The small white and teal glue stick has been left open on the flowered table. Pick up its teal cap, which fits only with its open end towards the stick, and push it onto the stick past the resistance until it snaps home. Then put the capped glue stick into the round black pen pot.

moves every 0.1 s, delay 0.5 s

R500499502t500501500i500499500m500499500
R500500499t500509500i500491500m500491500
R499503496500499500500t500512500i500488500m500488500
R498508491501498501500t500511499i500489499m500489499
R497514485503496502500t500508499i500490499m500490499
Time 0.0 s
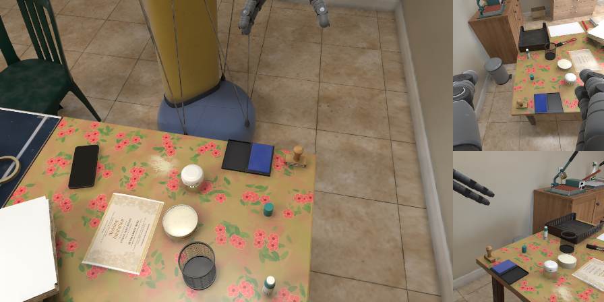C553 R533619428491549414405521522152t500408677i515590678m485590678e524475474

R496519478505494502500t500506500i500489500m500489500
R495523472506492502500t500506500i500488500m500488500
R495524471506490503500t500506500i500488500m500488500e472511456
R495523472507489503500t500507500i500488500m500488500e466509455
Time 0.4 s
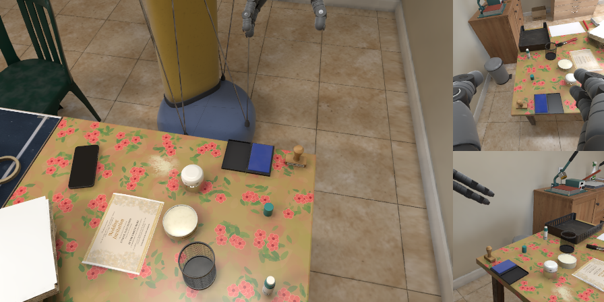C553 R533620427492550414404521521138t500419677i515579679m485579679e524475473

R495521475507490503500t500508500i500488500m500488500e455511447
R495520476507490503500t500509500i500488500m500488500e444515440
R495521476508489503500t500509500i500489500m500489500e435519439
R496520475508488503500t500509500i500495500m500495500e429519443
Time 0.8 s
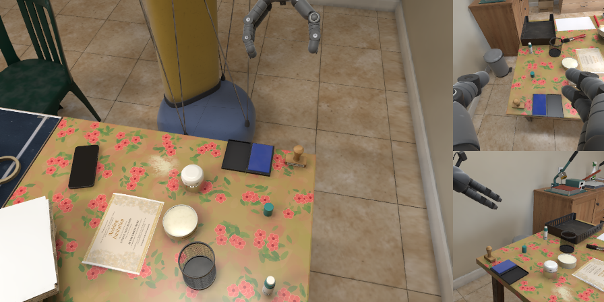C553 R531630416497556417402515513115t500427677i515565678m485565678e518479459

R496520476508488503500t500510500i500496500m500496500e426521448
R497519476508488503500t500510500e423523453
R497520475508488504500t500504500i500499500m500499500e422525458
R497522473509488504500t500508499i500491499m500491499e422528463
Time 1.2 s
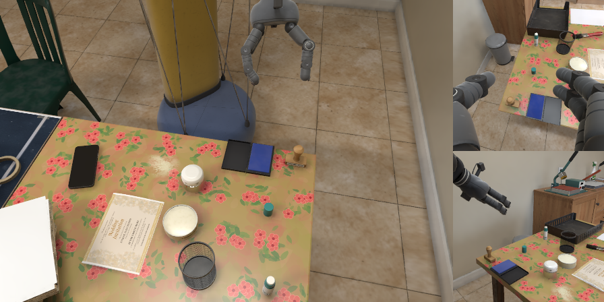C553 R530640404506564423400509500091t500437677i515551678m485551678e501485439

R497523473509488503500t500502500i500499500m500499500e426530469
R497525472509487503500t500511499i500493499m500493499e433532474
R497528472509487503500t500501500i500504500m500504500e442534478
R499530473509488503500e445544478
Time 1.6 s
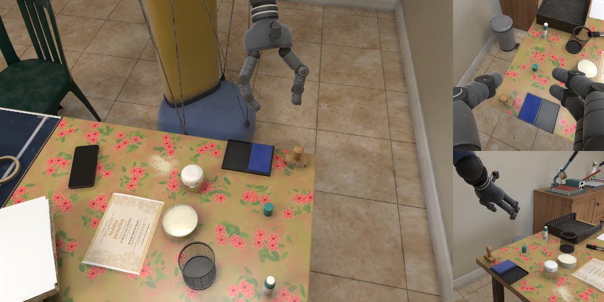C553 R528650393513573433401504485074t500449677i515546678m485546678e474493418

R500531473508488503500e444558478
R499534473506490502500e446567480
R500535476505492501500e455570484
R501534481503495501500e467568488
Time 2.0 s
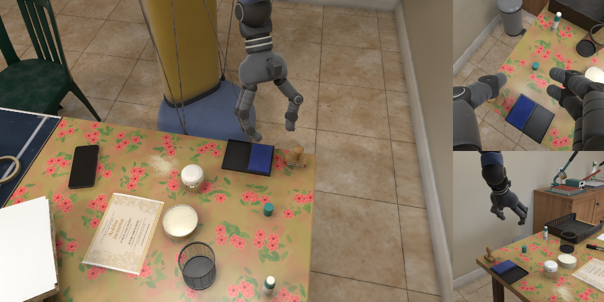C553 R526662380518582445405500468061t500457676i515540677m485540677e447504405

R502530485501498500500e477561492
R503526490e483549496
R503522494e488541498
R502516497e490534499
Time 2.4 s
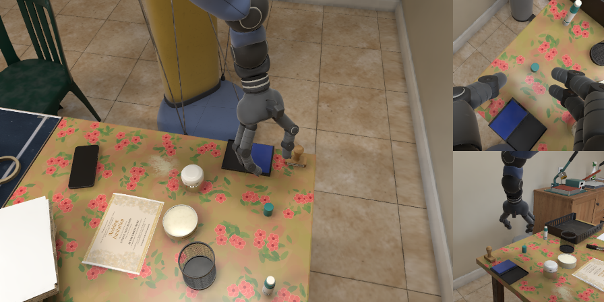C553 R525677369521588457411499454068t500454676i515545678m485545678e427526397

R502510498e493524500
R502505500e496515500
R501500501
hold
